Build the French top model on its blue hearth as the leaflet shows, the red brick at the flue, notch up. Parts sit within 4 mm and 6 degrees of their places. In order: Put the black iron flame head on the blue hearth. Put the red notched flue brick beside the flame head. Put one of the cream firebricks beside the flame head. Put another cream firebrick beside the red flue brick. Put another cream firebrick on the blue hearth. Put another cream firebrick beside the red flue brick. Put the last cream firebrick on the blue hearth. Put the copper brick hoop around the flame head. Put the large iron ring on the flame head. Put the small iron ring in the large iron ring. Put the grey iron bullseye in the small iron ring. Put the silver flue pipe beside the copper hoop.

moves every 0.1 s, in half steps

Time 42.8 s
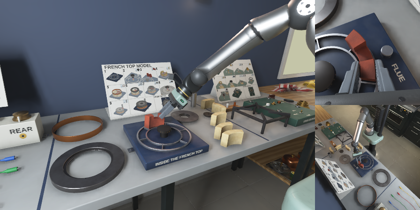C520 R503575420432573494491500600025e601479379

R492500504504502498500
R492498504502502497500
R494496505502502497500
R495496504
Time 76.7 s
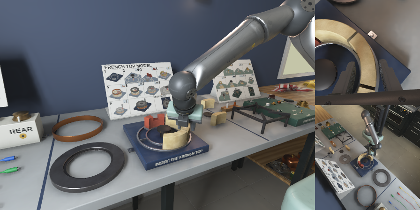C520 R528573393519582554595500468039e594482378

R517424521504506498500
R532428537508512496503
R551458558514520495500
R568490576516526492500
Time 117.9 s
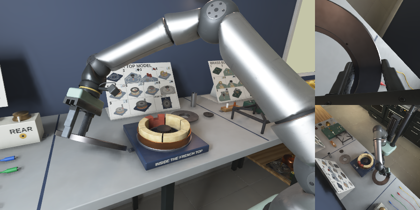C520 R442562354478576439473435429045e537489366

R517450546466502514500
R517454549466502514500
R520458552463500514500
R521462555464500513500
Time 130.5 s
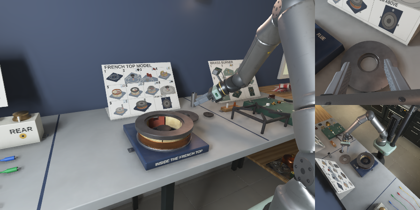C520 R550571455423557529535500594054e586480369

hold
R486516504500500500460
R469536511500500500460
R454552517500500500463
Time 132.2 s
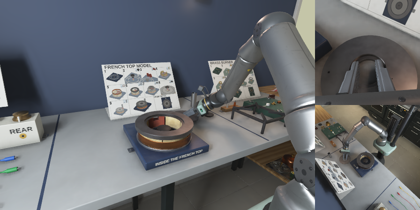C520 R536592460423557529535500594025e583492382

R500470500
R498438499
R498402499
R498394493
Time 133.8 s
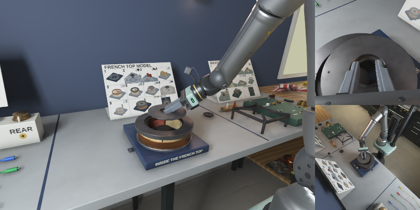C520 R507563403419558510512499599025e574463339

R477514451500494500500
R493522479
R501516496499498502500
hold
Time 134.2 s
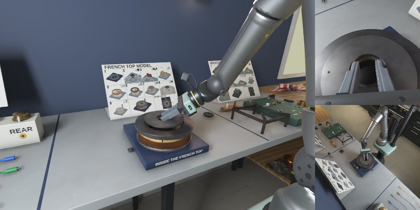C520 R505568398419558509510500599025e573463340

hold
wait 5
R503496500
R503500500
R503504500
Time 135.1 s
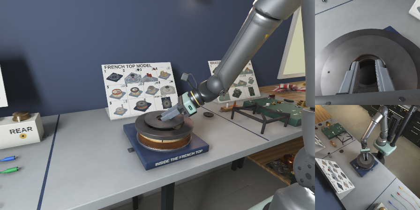C520 R505568398419558508510500600025e573464340

R503504500
R503504500
R503504500
R503504500
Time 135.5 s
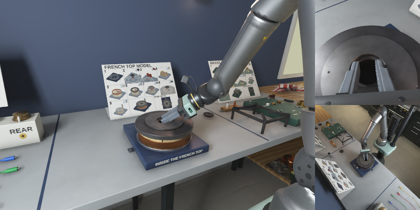C520 R505570398419558508510500600025e573464342

R501504498
R500504500
R500504500
R503504500
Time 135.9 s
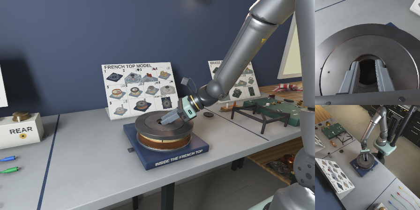C520 R505572398419558508510500600025e573465344

hold
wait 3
R503504500500500500490
R503504500500500500490
R503504500500500500490
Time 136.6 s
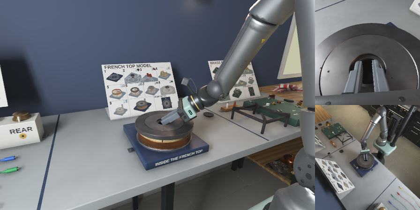C520 R505572398419558508510500600015e573465344

R500500500500500500497
hold
hold
R501474498
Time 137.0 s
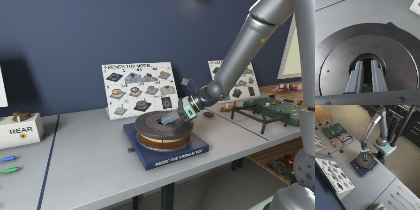C520 R505572398419558508510500600012e573465344

R505448504500502500506
R527446521500512500500
R549458544500522500514
R566482558500528500500
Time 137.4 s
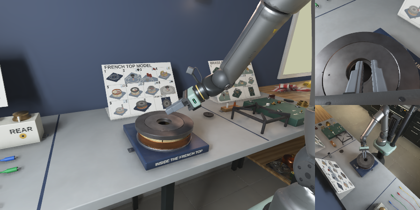C520 R510563402419558513516500599012e575462334

R574506564500532500522
R578518569500534500500
R577520566500534500508
R577520566500534500500
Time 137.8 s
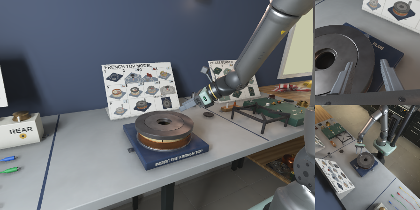C520 R526564416425558533540500592042e578463338

R580520566501536498508
R580518566501534498500
R580518566500534500509
R579520565500534500500
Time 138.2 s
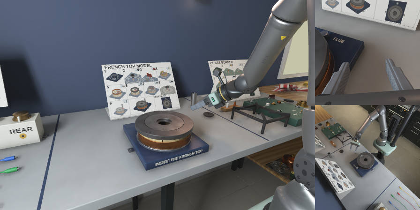C520 R546568433438558553565500576059e580465344

R580520563501534498507
R582518565500536500500
R580518563500534500507
R572516557501530498500
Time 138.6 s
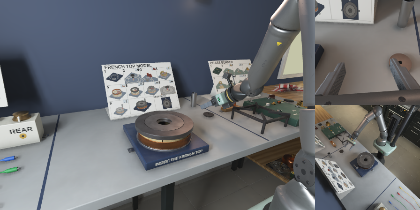C520 R562572446452558566581500559073e583468352

R566514552501528498503
R549510539500522500500
R533508523500514500500
R517502511503508500500
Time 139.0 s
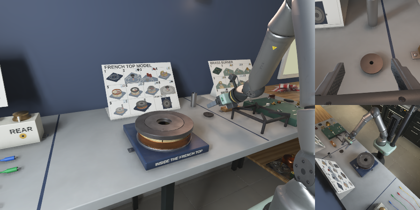C520 R575575456465558574590500543076e584471357

R505502504
R497500500500500500500
hold
R500500500
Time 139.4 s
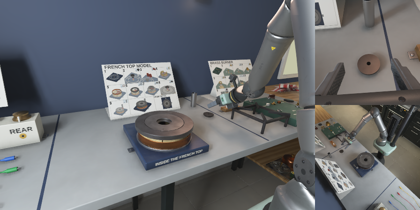C520 R576575457466557575591500541076e584471357

R499504502
R492520517
R485538534
R481550546
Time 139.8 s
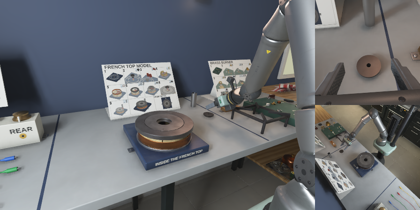C520 R574580461466557575591500541076e583475362

R480554545
R485548529
R494536511
R499516502500500500500
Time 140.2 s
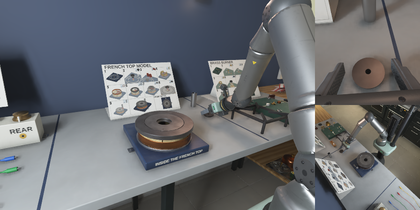C520 R571589467466557575591500542076e582482373

R500506500
hold
R500500500500500500466
R500500500
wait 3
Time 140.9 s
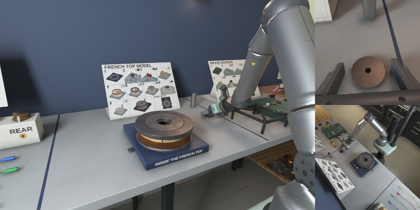C520 R571591467466557575591500541065e582483373

hold
hold
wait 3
R493476492500498500500
R481454479500492500500
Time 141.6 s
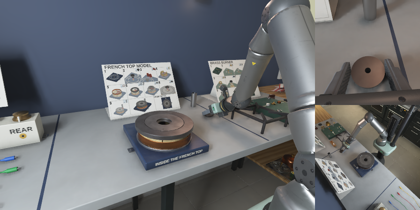C520 R571589467466558574591500542055e582481371

R458450459500482500500
R439458442500472500500
R429460431500468500500
R429460428500468500500
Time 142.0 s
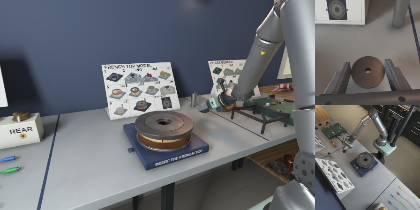C520 R559579455453558567581499558055e581473361

R429462428499468502500
R428462427499468502500
R429462428500468500500
R429460428500466500500
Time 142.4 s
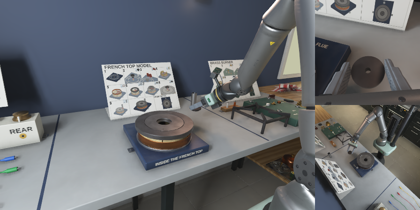C520 R543571439438558554565499576055e579467349

R430460427500468500500
R430462427499468502500
R430462427499468502500
R430460427500468500500
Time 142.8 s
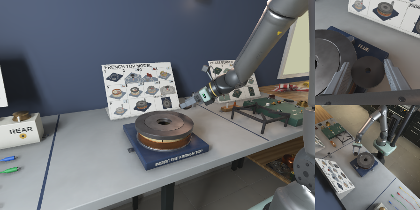C520 R528562423427558537545500589055e577463338

R429460426502466501500
R432464428499468502500
R433472427499468502500
R436486429500470500500
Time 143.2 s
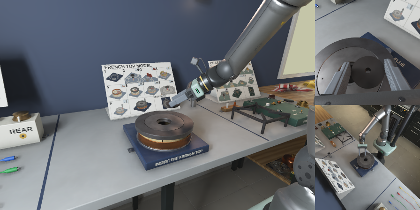C520 R514555408421558520525500597055e575461330

R454524451500478500500
R476556473499486502500
R490556490
R498538496
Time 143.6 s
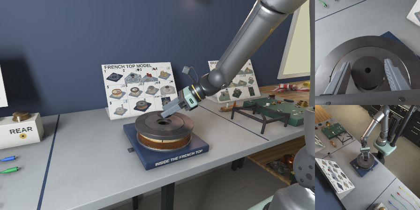C520 R505563398419557508510500599055e573462336

R501520498
hold
hold
hold
R500500500
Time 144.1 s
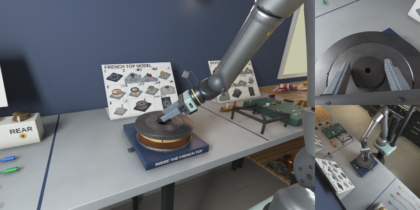C520 R505566398419558508510500599055e573463338

R500504500
R500508500
R500510500
R500510500
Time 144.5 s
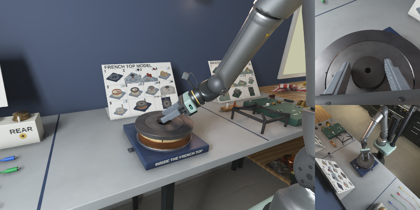C520 R505567398419558508510500599055e573463340

R500510500
R500510500
R500506500
hold
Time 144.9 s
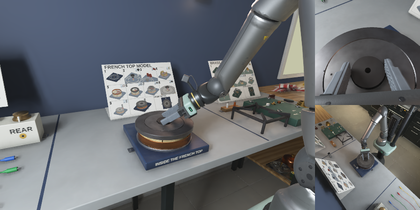C520 R505569398418557508510500599055e573464341

hold
R500500500
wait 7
R500500500500500500511
hold
hold
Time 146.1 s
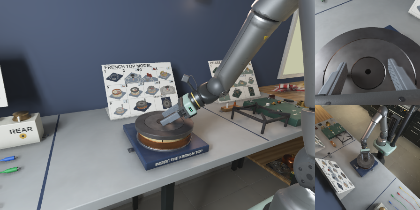C520 R505569398419557508510500599066e573464341

hold
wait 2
R507482513500502500500
R518466529500506500500
R533474555500512500500
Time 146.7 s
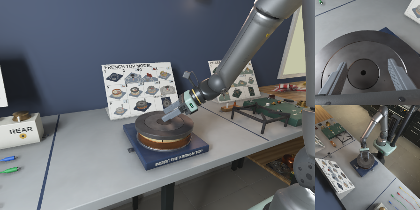C520 R506566400419557510512500599066e573463339

R547490583500518500500
R552496595500522500500
R554496593502522501497
R555496592502522501500
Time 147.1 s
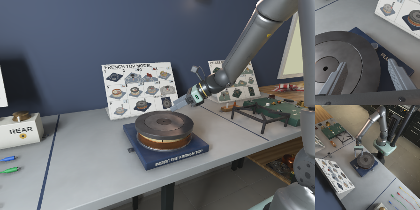C520 R518563421421557522527500596063e575465345

R556498593500522500500
R553496591500522500500
R554496593500522500500
R554496593502522501500
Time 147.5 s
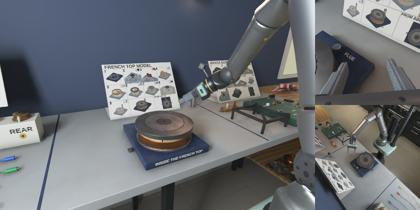C520 R530563442426557535543500590063e578469354

R555498592503522500497
R555496592501522498500
R555496592500522500500
R556496593502522501500
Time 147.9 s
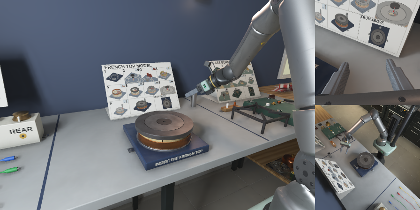C520 R541562460432557545555500583060e579474362

R556496593502522501500
R555496592502522501500
R555496592500522500500
R551496584500520500500
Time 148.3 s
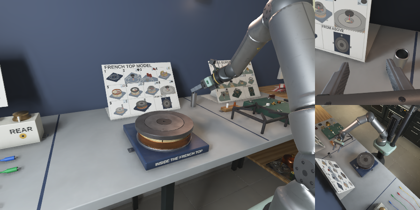C520 R555561483441557557570500572060e581482372

R546496574503518500497
R535498556503514500500
R521498537500510500500
R511498519
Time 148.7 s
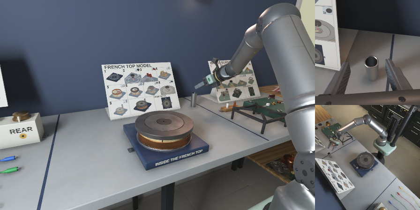C520 R563561496447556563577500564057e582488378

hold
hold
hold
hold
R485516516
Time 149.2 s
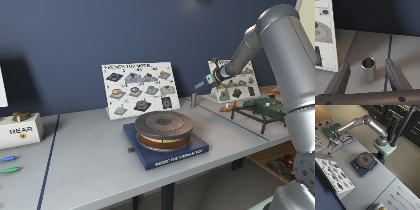C520 R563561497447556564577500564057e582488379

R470536535
R465552544503502500500
R470554538
R481548524
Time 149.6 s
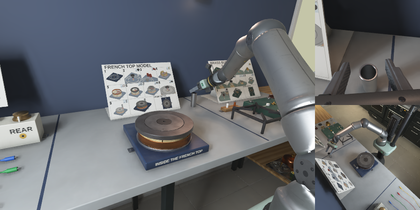C520 R557571505448556565578499563057e580497386

R493538509
R500520500500500500500
hold
hold
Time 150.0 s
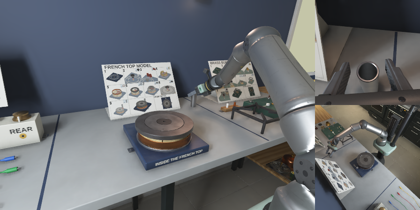C520 R556576506448556565578499563057e580500389

R500498500500500500462
hold
hold
hold
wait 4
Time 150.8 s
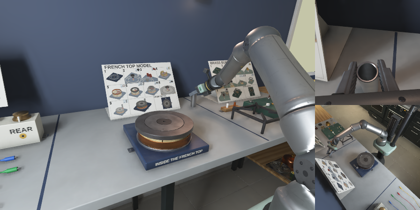C520 R556576506448556565578499563033e580500388

R490480490500498500500
R477460474500494500500
R454460448500490500500
R438476428500486500500
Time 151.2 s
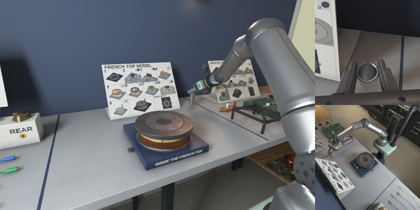C520 R552570502446556563576499565033e578494384

R428482420500484500500
R427484419500482500500
R425484418499482502500
R428484417499482502500
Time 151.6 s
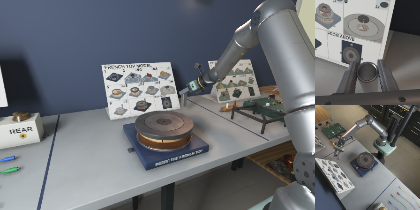C520 R534566482438556555566500575033e576484374

R428484417500482500500
R427484419500484500500
R427484419500484500500
R428484417500482500500
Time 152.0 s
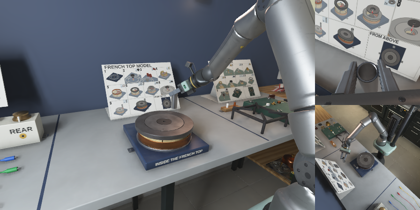C520 R518563463431556547556499583033e573476365

R428484417500482500500
R429484418500484500500
R428484420497484500500
R428484420497482500500
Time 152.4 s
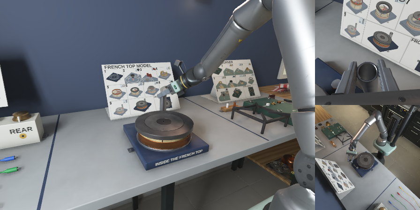C520 R504560447427556539546499589033e570471356

R433490424500484500500
R444496432500486500500
R465512457500490500500
R485524483
